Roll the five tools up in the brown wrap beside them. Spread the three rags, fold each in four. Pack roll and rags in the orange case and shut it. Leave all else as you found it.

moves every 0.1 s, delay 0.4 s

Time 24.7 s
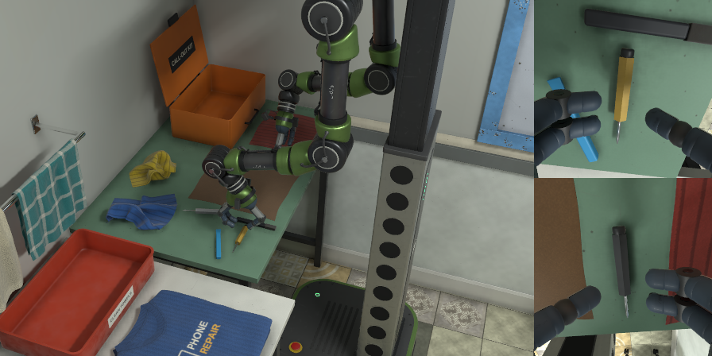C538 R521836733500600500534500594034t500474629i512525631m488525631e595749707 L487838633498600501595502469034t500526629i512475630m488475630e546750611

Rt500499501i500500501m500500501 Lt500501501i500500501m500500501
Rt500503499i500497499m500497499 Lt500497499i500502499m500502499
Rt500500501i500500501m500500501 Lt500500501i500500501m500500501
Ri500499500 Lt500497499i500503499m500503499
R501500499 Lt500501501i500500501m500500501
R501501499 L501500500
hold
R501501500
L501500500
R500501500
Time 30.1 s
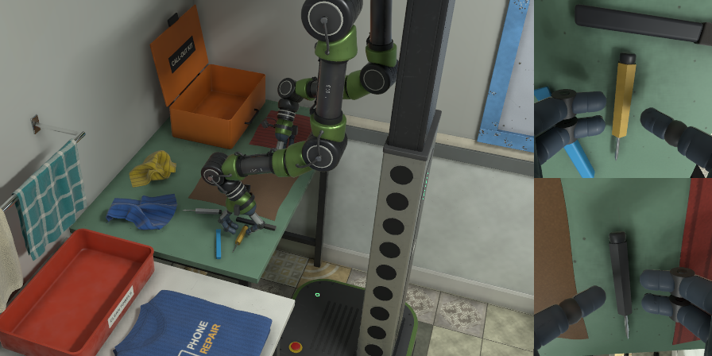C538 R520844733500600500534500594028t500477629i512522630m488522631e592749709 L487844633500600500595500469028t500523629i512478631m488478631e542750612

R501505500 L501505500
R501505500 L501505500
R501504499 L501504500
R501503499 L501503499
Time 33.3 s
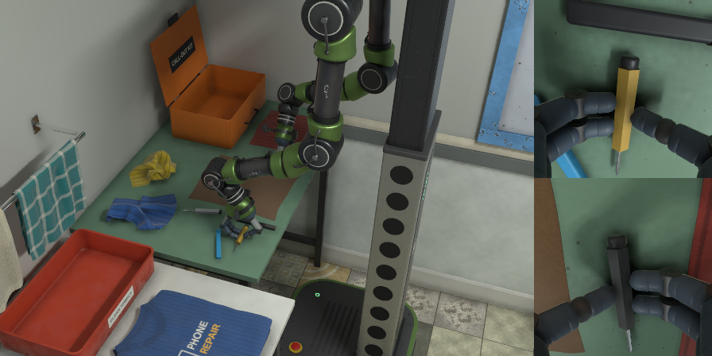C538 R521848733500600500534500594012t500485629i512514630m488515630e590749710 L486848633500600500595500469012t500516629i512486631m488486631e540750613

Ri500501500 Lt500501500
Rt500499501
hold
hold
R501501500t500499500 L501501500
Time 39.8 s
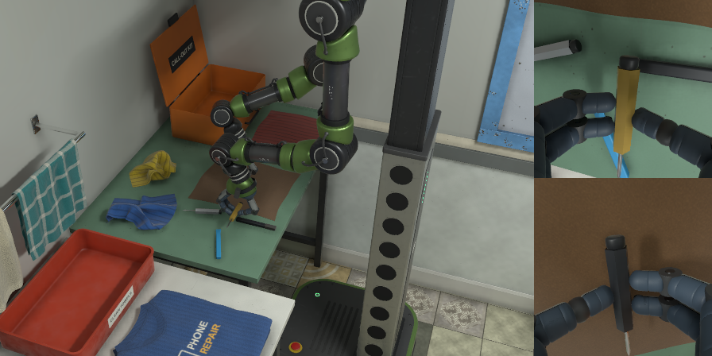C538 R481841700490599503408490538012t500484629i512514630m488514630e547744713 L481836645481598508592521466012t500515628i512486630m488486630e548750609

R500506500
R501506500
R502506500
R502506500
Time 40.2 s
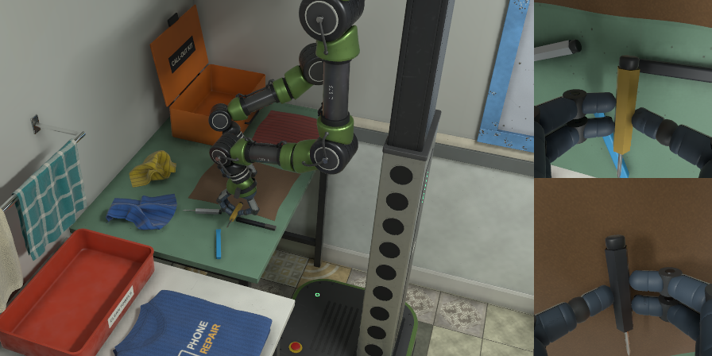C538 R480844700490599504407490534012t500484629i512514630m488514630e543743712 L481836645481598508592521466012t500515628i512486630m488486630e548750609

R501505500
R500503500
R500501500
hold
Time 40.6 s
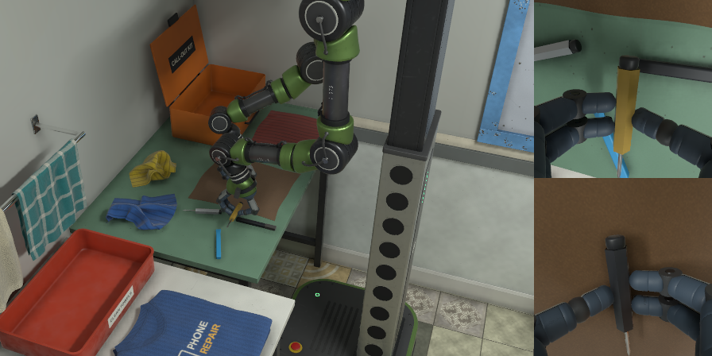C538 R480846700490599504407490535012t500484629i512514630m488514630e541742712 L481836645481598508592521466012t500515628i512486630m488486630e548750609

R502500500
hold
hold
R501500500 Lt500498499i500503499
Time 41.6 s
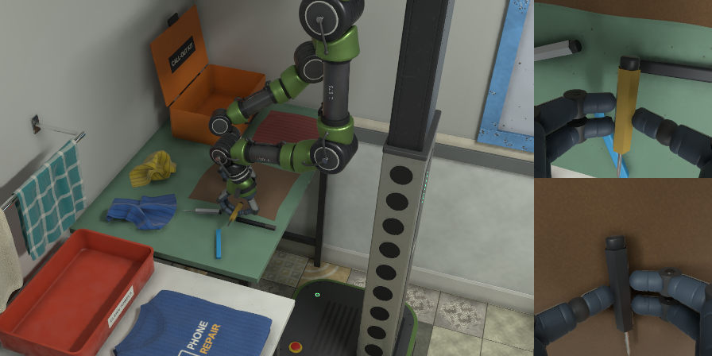C538 R480848700490599504407490535012t500484629i512514630m488514630e540741712 L481836645481598508592521466012t500515628i512486630m488486630e548750609

Rt500492500i500509500m500509500
hold
hold
hold
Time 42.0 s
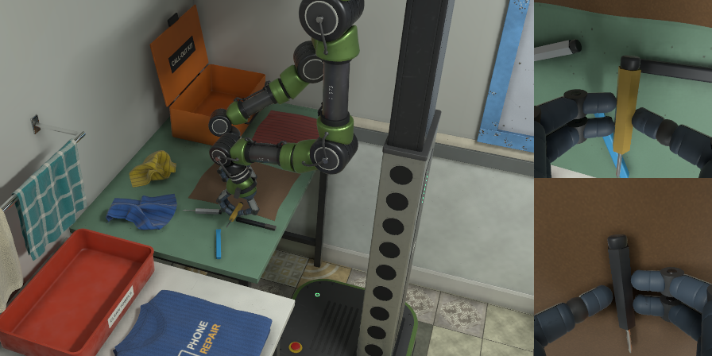C538 R480848700490599504407490535018t500481629i512517631m488517630e539741711 L481836645481598508592521466012t500515628i512486630m488486630e548750609

hold
hold
hold
hold
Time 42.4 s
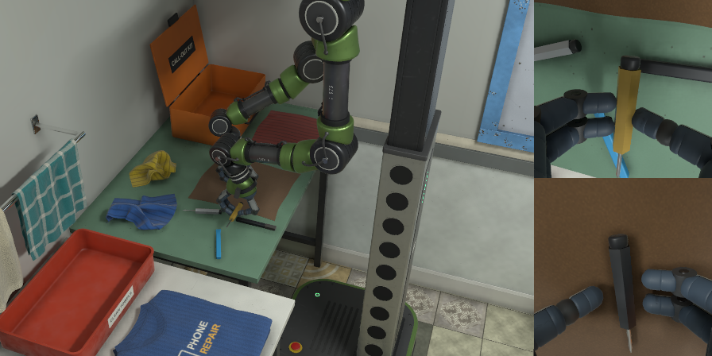C538 R480848700490599504407490535033t500474629i512524631m488524630e539741711 L481836645481598508592521466012t500515628i512486630m488486630e548750609

hold
R501498500
R501497500
R501494500
R502493500500500501500
R502492500
R501491500
R501491500
R501491500500500501500
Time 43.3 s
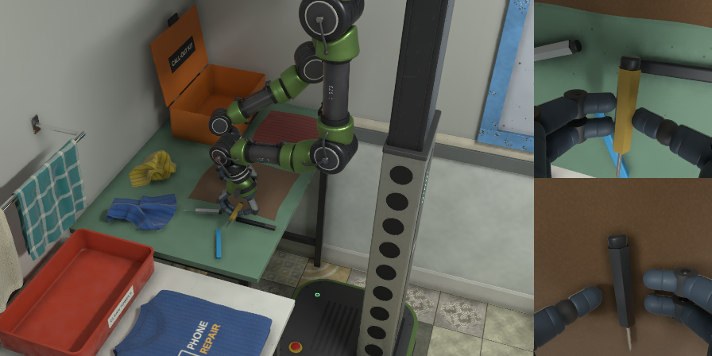C538 R480847700490599504407490535033t500474629i512525631m488525630e540741712 L481836645481598508592521466012t500515628i512486630m488486630e548750609

R502491502
R504490504501500501500
R507488508501500502500
R509486511501500504500
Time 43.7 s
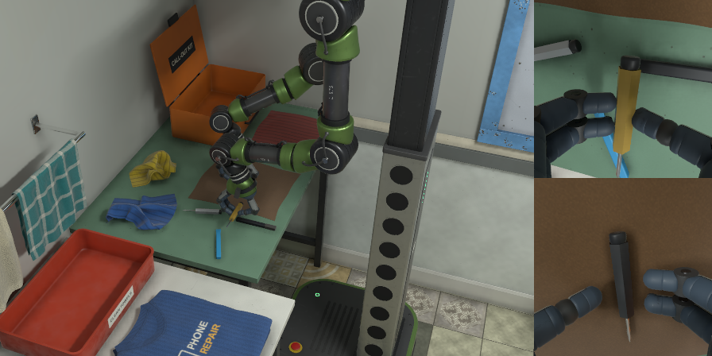C538 R480844699489599504407489535033t500474629i512525631m488525630e544743712 L481836645481598508592521466012t500515628i512486630m488486630e548750609

R512485516502500505500
R514483519502500505500
R516482523502500505500
R518483525502500505500
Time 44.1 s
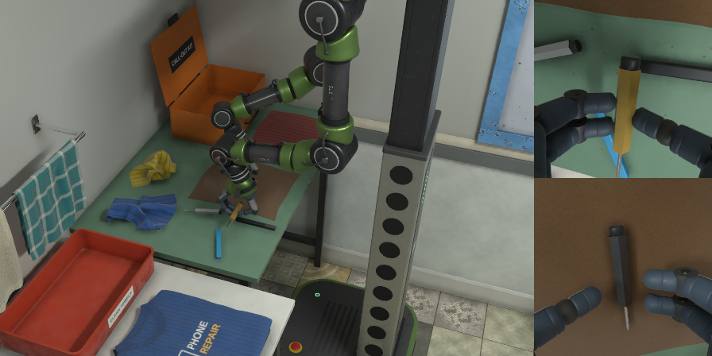C538 R481841701488599504407487534033t500474629i512525631m488525630e548745713 L481836645481598508592521466012t500515628i512486630m488486630e548750609

R520485529502500505500
R521488533502500504500
R523491537
R525493541501500502500
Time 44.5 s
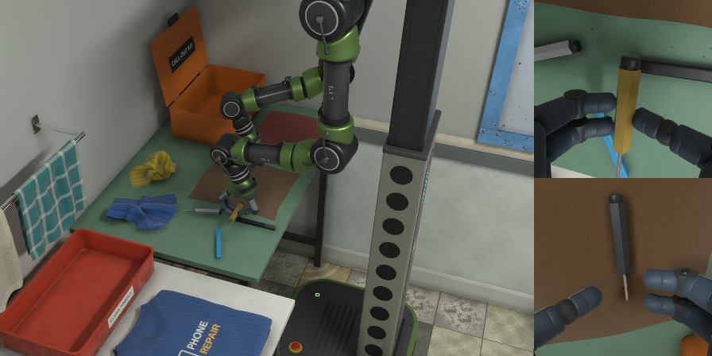C538 R485835707482598506408481534033t500474629i512525631m488525630e560748715 L482836645481598508592521466012t500515628i512486630m488486630e548750609

R526495543
R527495545501500501500
R528496545501500501500
R528496545
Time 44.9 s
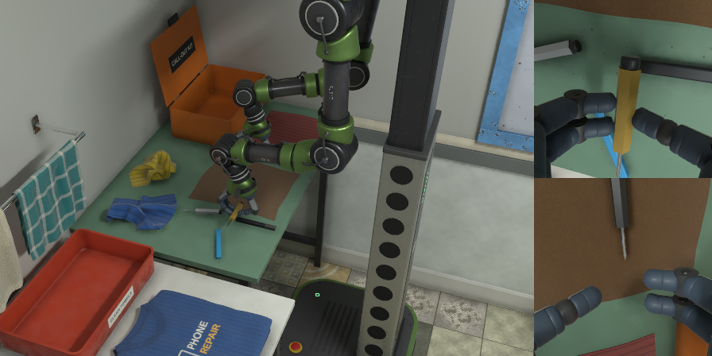C538 R492830718477597508409476534033t500474629i512525631m488525630e572750716 L481836645481598508592521466012t500515628i512486630m488486630e548750609

R528496545501500501500
R527495544
R523496537502500501500
R517497528
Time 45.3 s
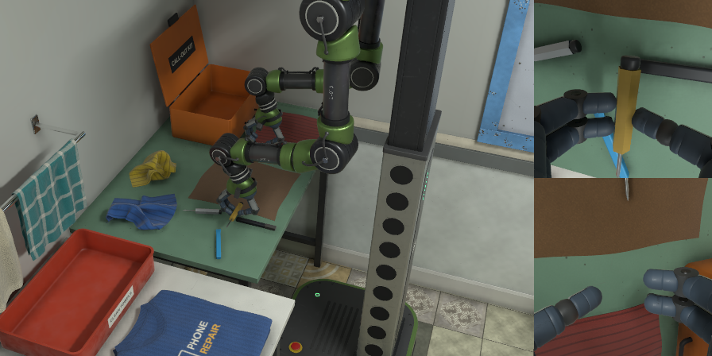C538 R502829734476597508409474533033t500474629i512525631m488525630e581750716 L481836646481598508592521466012t500515628i512486630m488486630e548750609

R510499516
R505499508
R502499502
hold
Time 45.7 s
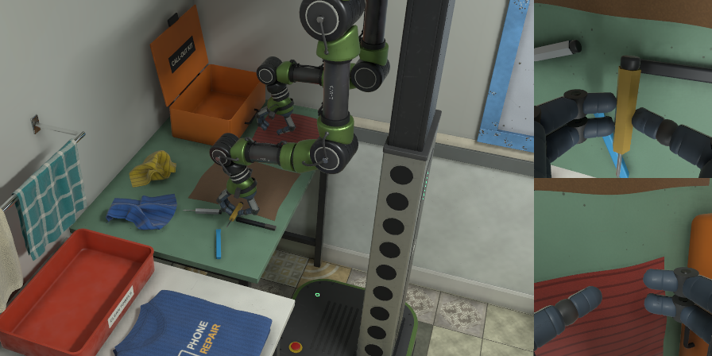C538 R511827749474596508410473533033t500474629i512525631m488525630e585750714 L482836646481598508592521466012t500515628i512486630m488486630e548750609

hold
L501499507500500501500
L501499515
L501499526
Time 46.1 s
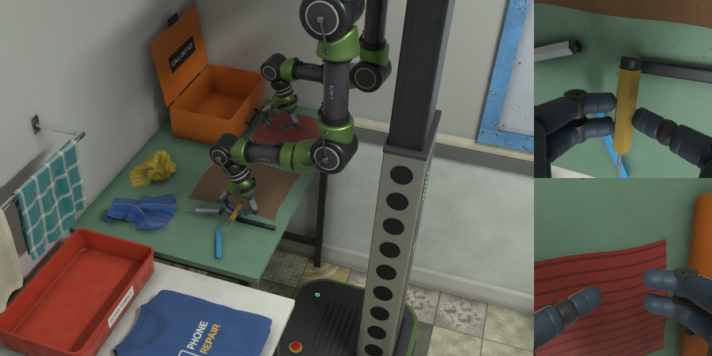C538 R513827754474596509410473533033t500474629i512525631m488525630e585750713 L481836646481598508592521466012t500515628i512486630m488486630e548750609

L501498534500500502500
L502498539501500502500
L502498541501500502500
L502498541501500502500
L502498540
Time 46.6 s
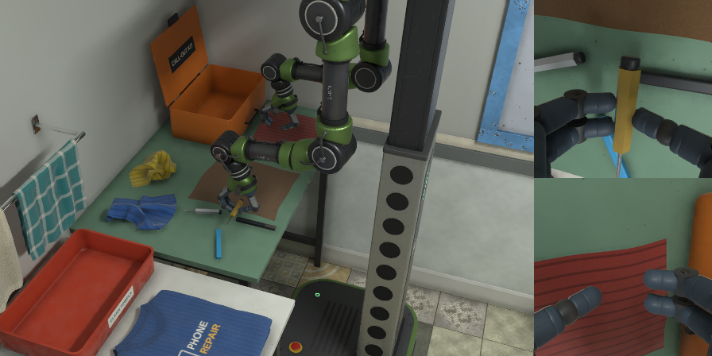C538 R514827754474596509410473533033t500474629i512525631m488525630e585750713 L482836650480598507592521466012t500515628i512486630m488486630e547750609

L502498539501500501500
L503499538502500501500
L503501535
L504503533
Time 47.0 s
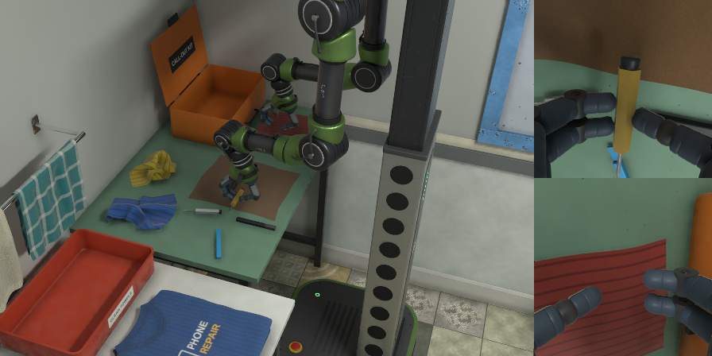C538 R513827754474596509410473533033t500474629i512525631m488525630e585750713 L482835664477597507591524467012t500515628i512486630m488486630e541750613

L504504531
L504505529
L504505529
L504505528
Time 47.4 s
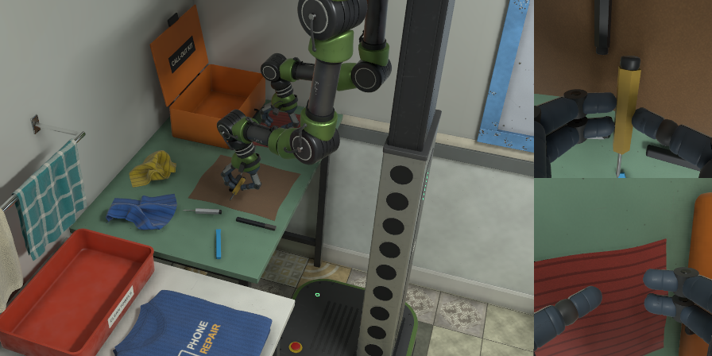C538 R513827754474596509410473533033t500474629i512525631m488525630e586750713 L483835680476597509591526467012t500515628i512486630m488486630e535750620

L504505527
L503505525
L503505521
L502505515
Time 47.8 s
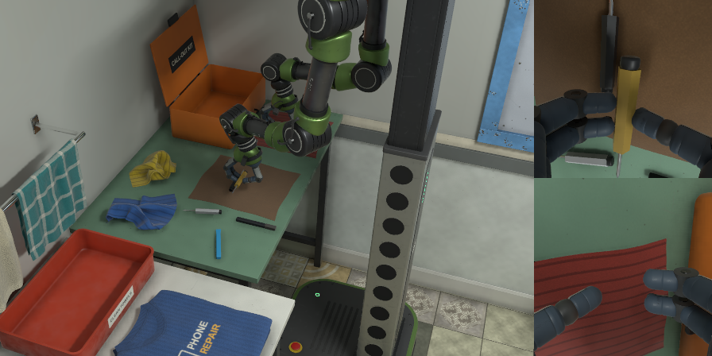C538 R513827754474596509410473533033t500474629i512525631m488525630e586750713 L484837689476597509591526467012t500515628i512486630m488486630e531749626

L501506509
L500506505
L500506501
L499505500t500498500i500503498
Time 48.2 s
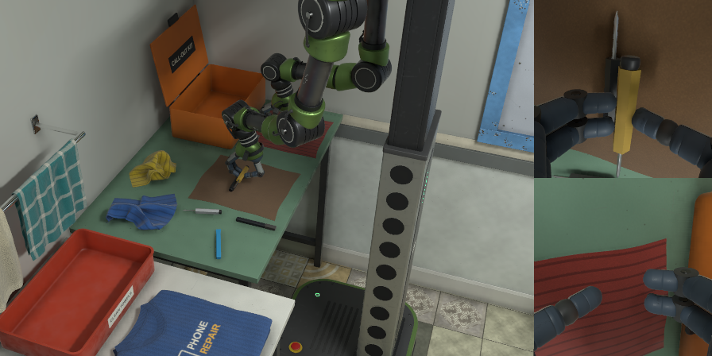C538 R513827754474596509410473533033t500474629i512525631m488525630e586750713 L485839698476597509591526467012t500515628i512486630m488486630e527747633

L499506499
L499506500
L500505500
L500503500
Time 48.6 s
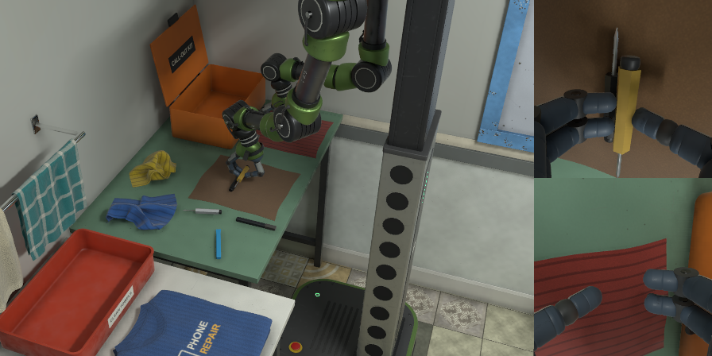C538 R513827754474596509410473533033t500474629i512525631m488525630e586750713 L485841701476597509591526467012t500515628i512486630m488486630e526746637

hold
hold
hold
Lt500498499i500501500
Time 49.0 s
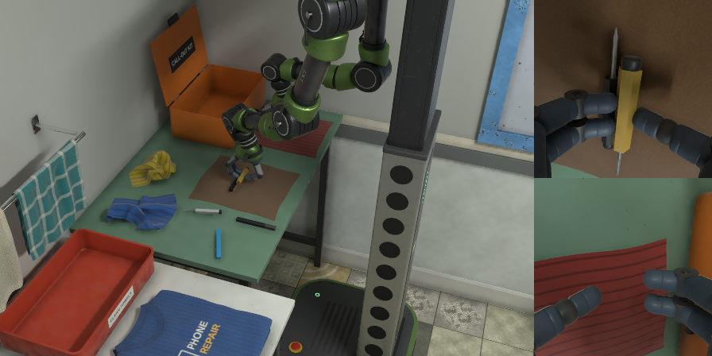C538 R513827754474596509410473533033t500474629i512525631m488525630e586750713 L485844701476597509591526467012t500516629i512487630m488486630e524745639

Lt500499500m500501500
Lt500501500i500499500m500499500
Lt500502500i500498500m500498500
Lt500504500i500496500m500496500
Lt500505500i500494500m500493500
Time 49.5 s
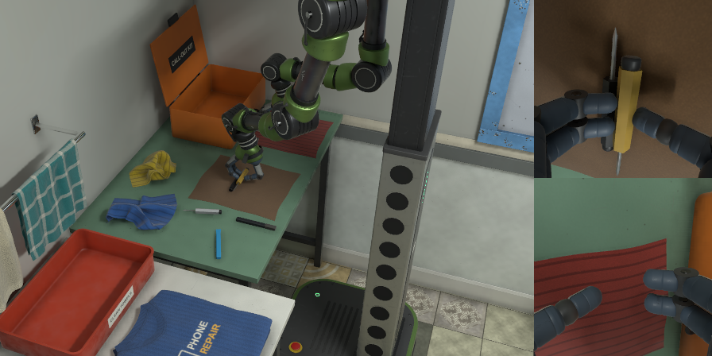C538 R514827754474596509410473533033t500474629i512525631m488525630e586750713 L485844701476597509591526467012t500516629i512487630m488486630e524745639

Lt500506500i500493500m500493500
hold
Lm500497500
hold
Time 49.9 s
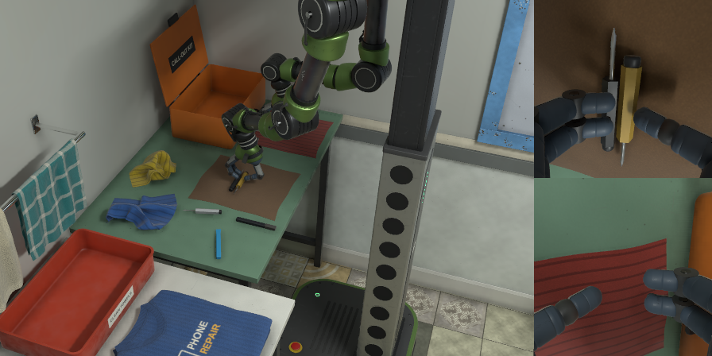C538 R513827754474596509410473533033t500474629i512525631m488525630e586750713 L485844701476597509591526467016t500518629i512485630m488484631e524745639

hold
hold
L501498499
L501496499i500499500
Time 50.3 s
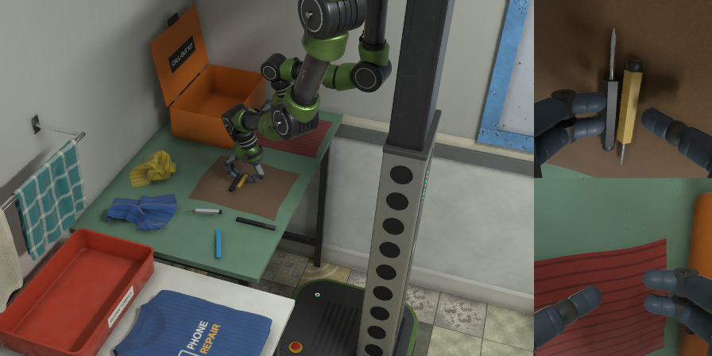C538 R513827754474596509410473533033t500474629i512525631m488525630e586750713 L485844701476597509591526467029t500524629i512478630m488477631e524745639

L501493499499500499500
L501491498
L501489498499499498500
L501489497500498498500
L499490494500495498500
L497492491501492497500
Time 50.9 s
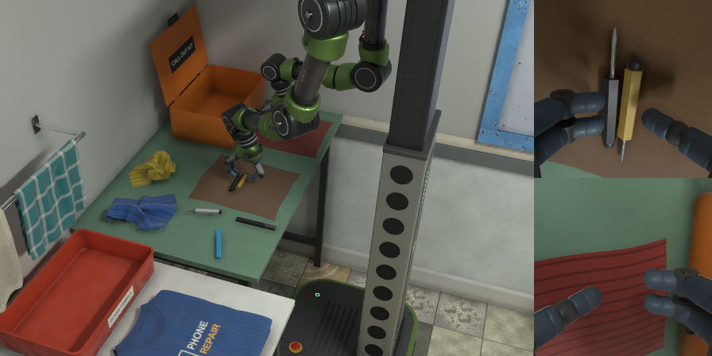C538 R513827754474596509410473533033t500474629i512525631m488525630e586750713 L485843701477597508591525467030t500524629i512477630m488477631e524745638

L495493489501488497500
L493494487502484497500
L492494485502482497500
L491495483502481497500
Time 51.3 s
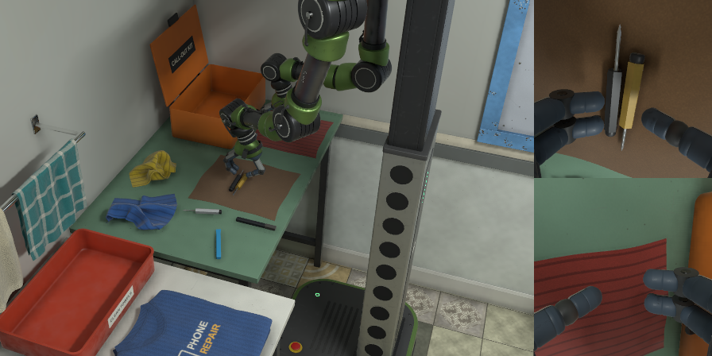C538 R513827754474596509410473533033t500474629i512525631m488525630e586750713 L485839700479597507593523470030t500524629i512477630m488477631e525746637

L491494483502481496500
L491495483502480496500
L491495483502480497500
L491495483503480497500
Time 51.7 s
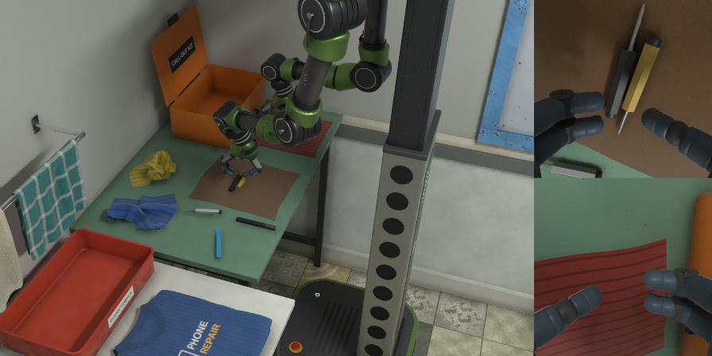C538 R513827754474596509410473533033t500474629i512525631m488525630e586750713 L482837696481598506598519489030t500524629i512477630m488477631e526747633

L491495483503480497500
L491495483502480497500
L491495483502481497500
L491495483502481497500
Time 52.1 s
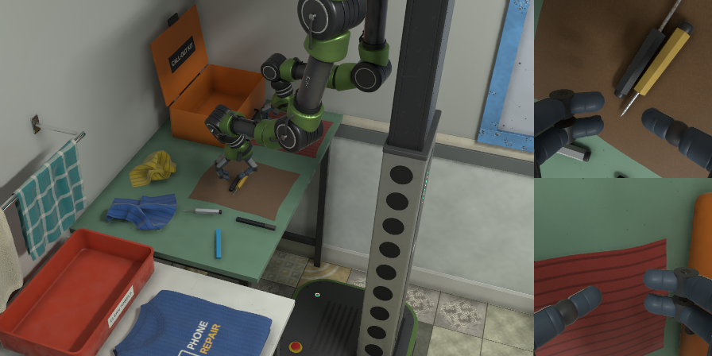C538 R513827754474596509410473533033t500474629i512525631m488525630e586750713 L478835690485599504598515513030t500524629i512477630m488477631e526748628

L491496484502480497500
L491498485501480497500
L492500485501480497500
L491501485501480498500
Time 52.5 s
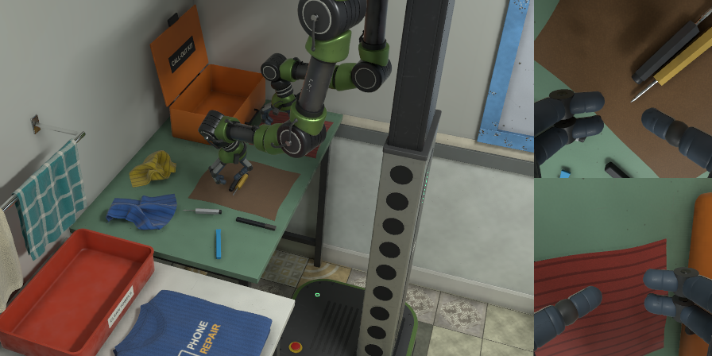C538 R513827754474596509410473533033t500474629i512525631m488525630e586750713 L475834684488599503592510537030t500524629i512477630m488477631e528749624

L491502485501480498500
L491502486500480498500
L491502486500480498500
L491503486500480498500
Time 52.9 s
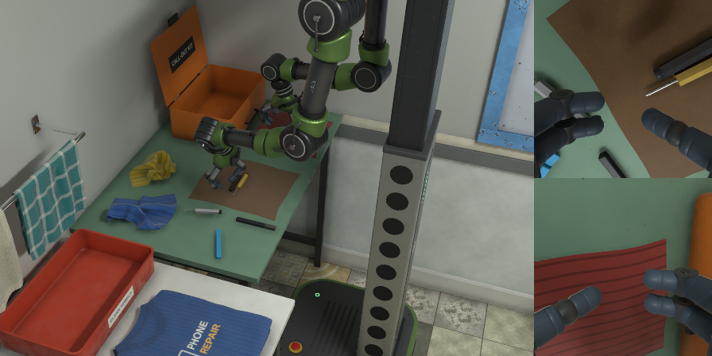C538 R513827754474596509410473533033t500474629i512525631m488525630e586750713 L472833679491600503581506559030t500524629i512477630m488477631e530749621

L491503486500480498500
L491503486500480498500
L491502486500480499500
L491502486501480499500
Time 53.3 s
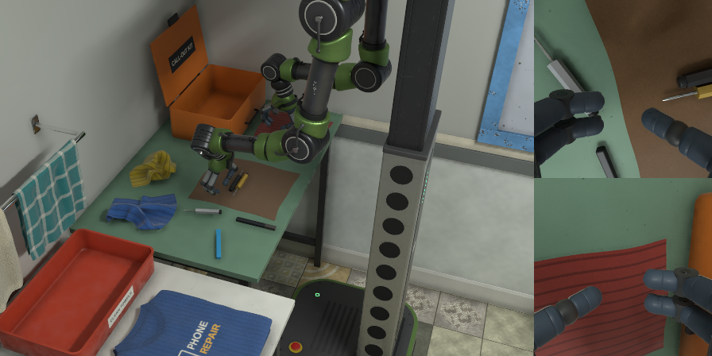C538 R513827754474596509410473533033t500474629i512525631m488525630e586750713 L468834674494600501564503577030t500524629i512477630m488477631e531749619

L491502486501480498500
L491503486500481498500
L492503487500482498500
L492504488500483499500
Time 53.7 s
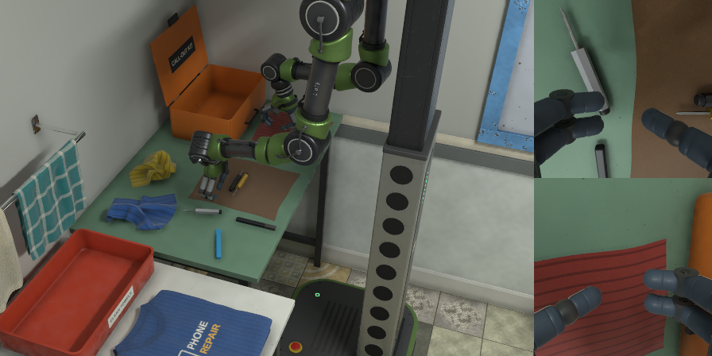C538 R513827754474596509410473533033t500474629i512525631m488525630e586750713 L465835669496600500543502590030t500524629i512477630m488477631e532750617

L494505490500486499500
L496506493500490499500
L498508496500494499500
L499508498500497500500
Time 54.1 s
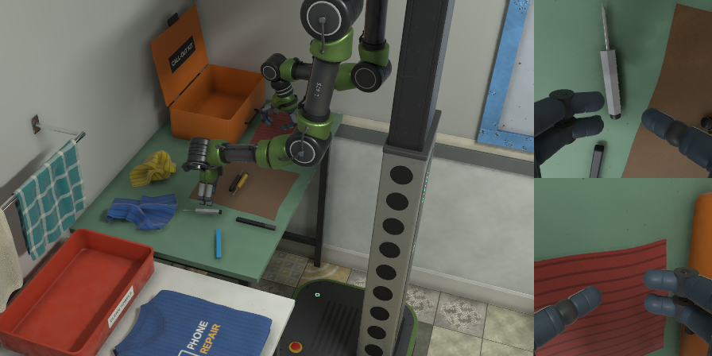C538 R513827754474596509410473533033t500474629i512525631m488525630e586750713 L461837664499600500521500598030t500524629i512477630m488477631e532750616

L500508498
L501506499
hold
hold
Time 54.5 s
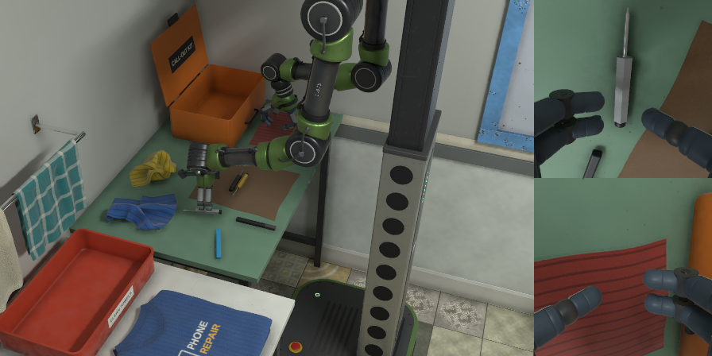C538 R513827754474596509410473533033t500474629i512525631m488525630e586750713 L459840662501600500509500600030t500524629i512477630m488477631e532750616

hold
L500501500
L500502500
L500504500
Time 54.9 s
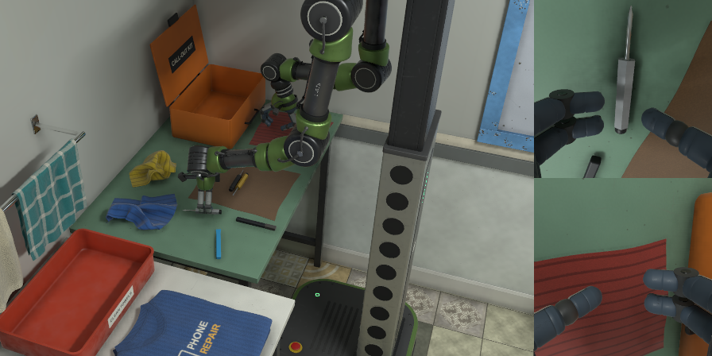C538 R513827754474596509410473533033t500474629i512525631m488525630e586750713 L459841662500600500509500600030t500524629i512477630m488477631e531750616

L501504499
L501505499
L501506499
L501506500i500501500m500501500
L501506500
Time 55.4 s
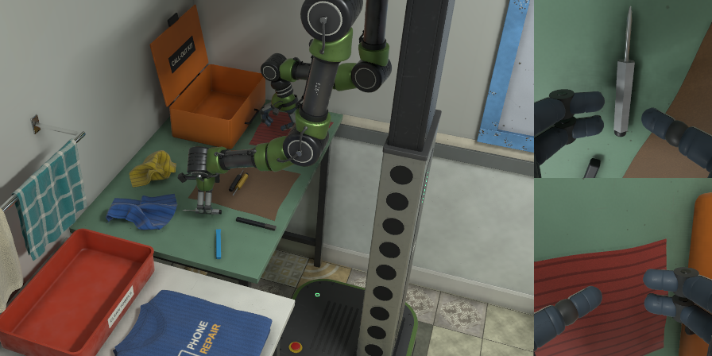C538 R513827754474596509410473533033t500474629i512525631m488525630e586750713 L459842662500600500509500600030t500524629i512477630m488477631e531750617

L501506500
L501506500
L501506500t500499500
L501506500
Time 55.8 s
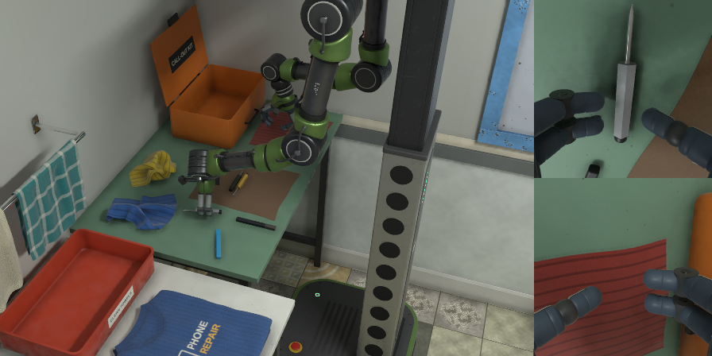C538 R513827754474596509410473533033t500474629i512525631m488525630e586750713 L459845662500600500509500600029t500524629i512477630m488478631e530749617

L500506500
L501506499
L501505499
L501504499
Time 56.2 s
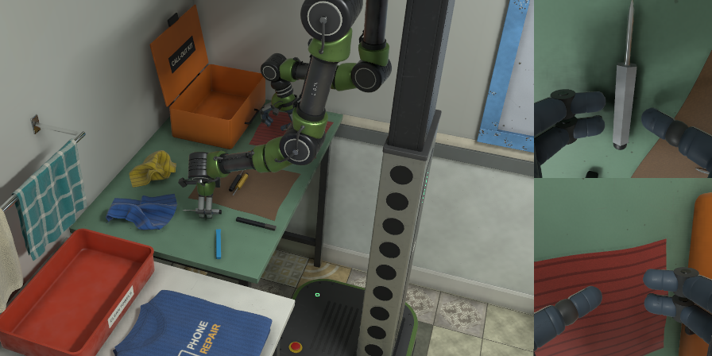C538 R513827754474596509410473533033t500474629i512525631m488525630e586750713 L459847662500600500509500600028t500524629i512478630m488478631e529749617

hold
hold
hold
Lt500497501i500504500m500504500
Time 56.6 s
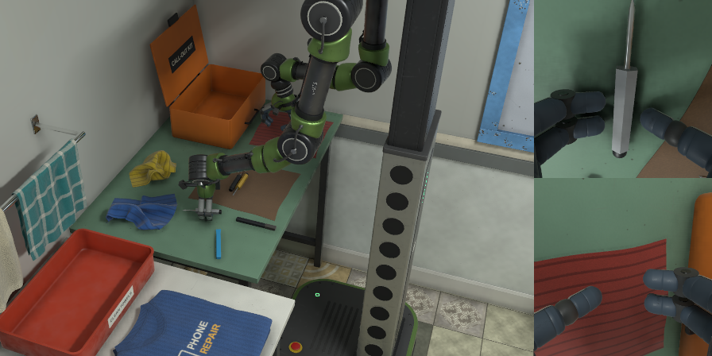C538 R513827754474596509410473533033t500474629i512525631m488525630e586750713 L459849662500600500509500600028t500523629i512478630m488478631e527749618

Lt500496501m500505500
Li500505500m500505500
Lt500496501i500505500m500505500
Lt500496501i500504500m500505500
Lt500496501i500505500m500505500
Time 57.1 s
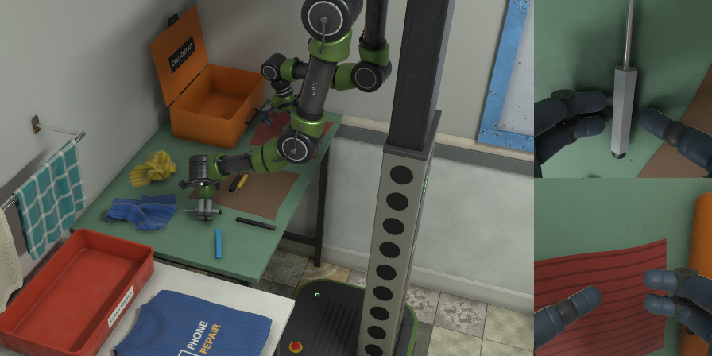C538 R514827754474596509410472533033t500474629i512525631m488525630e586750713 L459849662500600500509500600024t500521629i512479630m488480631e527749618

Lt500498501i500505501m500505500
Lt500499500i500500499m500501499
Lt500498498i500501498m500502498
Lt500497498
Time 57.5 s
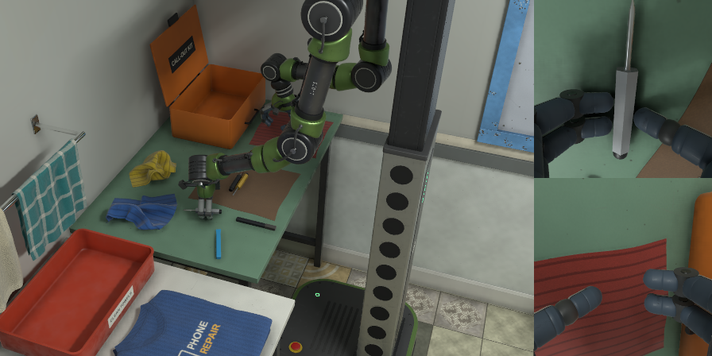C538 R514827754474596509410472533033t500474629i512525631m488525630e586750713 L459849662500600500509500600015t500517629i512484630m488485631e527749618

Li500502499
hold
hold
L501499499
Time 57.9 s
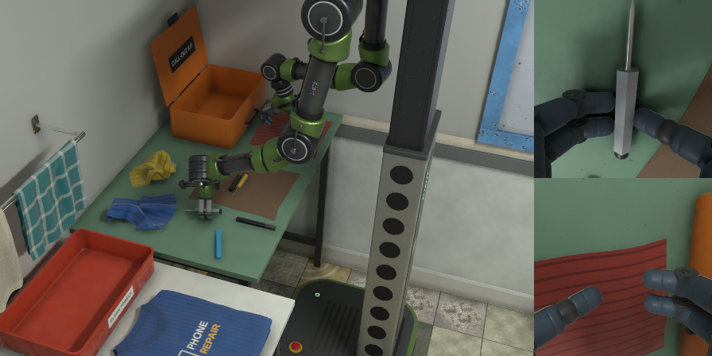C538 R513827754474596509410473533033t500474629i512525631m488525630e586750713 L459849662500600500509500600013t500516628i512485630m488486630e527749618

L501497499
L501494499
L501492499
L502490499
L501490500
L501490500
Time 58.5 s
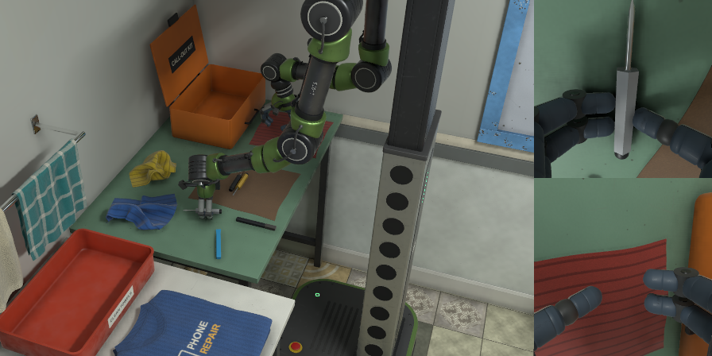C538 R513827754474596509410473533033t500474629i512525631m488525630e586750713 L459849662500600500509500600012t500516628i512486630m488487630e527749618

L501490500
L502490500
L502490501500502500500
L504491503500506501500
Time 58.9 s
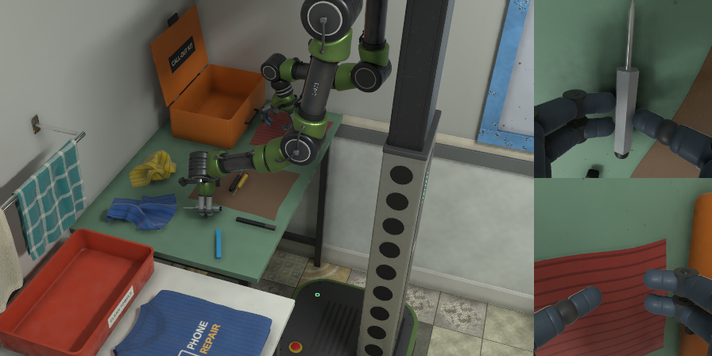C538 R514827754474596509410472533033t500474629i512525631m488525630e586750713 L459845662500600500509500600012t500516628i512486630m488487630e529749617

L506492506500510502500
L508493509500514503500
L510494511500516503500
L512494512500518503500
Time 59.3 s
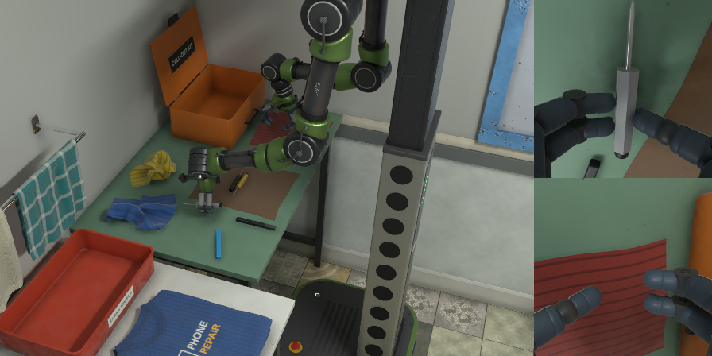C538 R513827754474596509410473533033t500474629i512525631m488525630e586750713 L460842662500600500510500599012t500516628i512486630m488487630e531750617

L513494512500520503500
L513494513499521503500
L513495513499521503500
L512495513500520503500
